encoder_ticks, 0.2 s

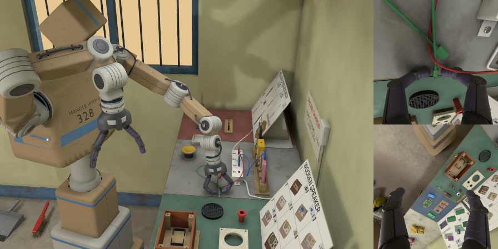R joints 145 31 -115 107 -84 45 107, 342 -261 1251, 0 0 -100, 64 77 0, 126, tips 0 -74 146, 0 74 147. L joints 58 17 -81 43 -50 -16 -55, 508 223 802, 23 -13 -96, 91 37 17, 17, tips 0 18 130, 0 -16 130. Torso joints 613. Base. Camera 858 -1056 1854, -32 82 -48, 93 36 -1
3695,2405,735,3265,1095,2555,3271,126,0,-74,146,0,74,147,2712,2244,1131,2534,1479,1868,1420,17,0,18,130,0,-16,130,613,0,0,2048

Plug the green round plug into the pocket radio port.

3695,2405,735,3265,1095,2555,3271,126,0,-74,146,0,74,147,2710,2242,1129,2528,1483,1870,1416,10,0,13,130,0,-12,131,613,0,0,2048
